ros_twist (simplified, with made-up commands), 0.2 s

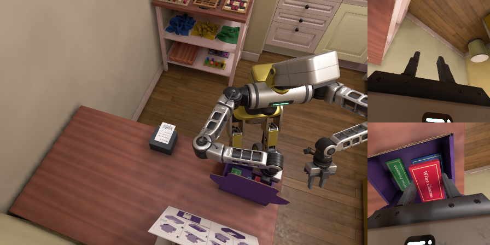R 418 -150 976, 0 0 -100, 47 88 0, 56. L 475 83 975, 50 -1 -86, 2 100 0, 40. Base. Camera 722 -508 2059, -51 4 -86, 12 99 -3

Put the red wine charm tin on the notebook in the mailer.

right_twist: {linear: {x: -0.001, y: 0.003, z: -0.180}, angular: {x: 0.00, y: 0.00, z: 0.05}}
right_gripper: {position: 0.053}
left_twist: {linear: {x: 0.000, y: 0.000, z: 0.000}, angular: {x: 0.00, y: 0.00, z: 0.00}}
left_gripper: {position: 0.040}
cmd_vel: {linear: {x: 0.000, y: 0.000}, angular: {z: 0.00}}
